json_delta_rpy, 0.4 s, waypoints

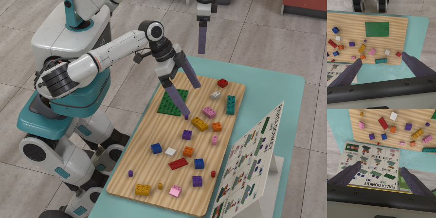R 524 -227 320, 50 -2 -87, 5 100 0, 128. L 497 119 311, 0 0 -100, -14 99 0, 128. Base. Camera 734 -1436 1348, -18 73 -66, 97 24 0

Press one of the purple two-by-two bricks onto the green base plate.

{"right": {"position": {"x": 38.7, "y": -31.7, "z": -60.0}, "rotation": {"roll": 0.7, "pitch": 12.4, "yaw": -29.6}, "grip": 0.72}, "left": {"position": {"x": -0.3, "y": -82.5, "z": -60.0}, "rotation": {"roll": 0.2, "pitch": 0.0, "yaw": 30.4}, "grip": 0.69}, "base": {"forward": 0.1, "left": 0.0, "turn_left": 0.0}}
